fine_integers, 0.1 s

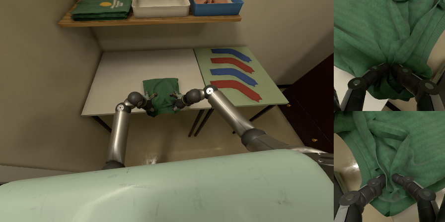R 571 -104 778, 36 39 -84, 90 -39 21, 4, tips 0 -10 146, 23 100 131, 0 11 148, -23 100 131. L 581 47 780, 39 -28 -88, -88 -41 -26, 0, tips 0 11 146, 23 -103 129, 0 -6 148, -23 -99 133. Base. Head -6 59. Camera 121 -8 1457, 51 -6 -86, -11 -99 0
57101,-10421,77767,-23858,-16645,-8255,397,0,-1046,14552,2303,10041,13119,0,1122,14790,-2303,10026,13132,58108,4698,78025,25118,-16986,7681,0,0,1139,14597,2303,-10265,12893,0,-568,14832,-2303,-9854,13275,0,0,0,-1098,10255

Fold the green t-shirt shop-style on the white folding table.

57102,-10495,77717,-23857,-16654,-8240,58,0,954,13452,2303,9941,13219,0,-1978,12990,-2303,9926,13132,58158,4689,77964,25120,-16985,7679,0,0,139,14197,2303,-10165,12993,0,1032,14132,-2303,-10234,12906,-18,0,0,-1098,10255
